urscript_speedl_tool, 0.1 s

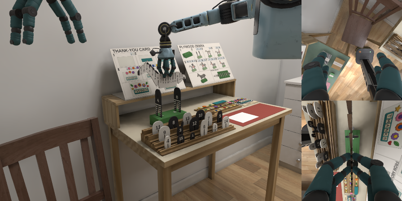R 74 161 1083, 0 100 -2, -55 2 83, 0, tips 19 -8 131, 19 8 130, -19 8 130, -19 -8 130. L -205 -20 458, 0 100 0, 45 0 89, 112, tips 19 66 131, 19 -66 131, -19 -66 131, -19 66 131. Base. Camera 427, -1 26 96, 100 4 0

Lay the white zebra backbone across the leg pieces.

speedl(in_tool([0.001, -0.002, 0.021, 0.00, 0.00, 0.00]), a=5) # right
rq_move(255) # right
set_thumb([0.000, 0.000, 0.000]) # right
set_index([0.000, 0.000, 0.000]) # right
set_middle([0.000, 0.000, 0.000]) # right
set_ring([0.000, 0.000, 0.000]) # right
speedl(in_tool([0.000, 0.000, 0.000, 0.00, 0.00, 0.00]), a=5) # left
rq_move(0) # left
set_thumb([0.000, 0.000, 0.000]) # left
set_index([0.000, 0.000, 0.000]) # left
set_middle([0.000, 0.000, 0.000]) # left
set_ring([0.000, 0.000, 0.000]) # left
set_base([0.000, 0.000, 0.00])
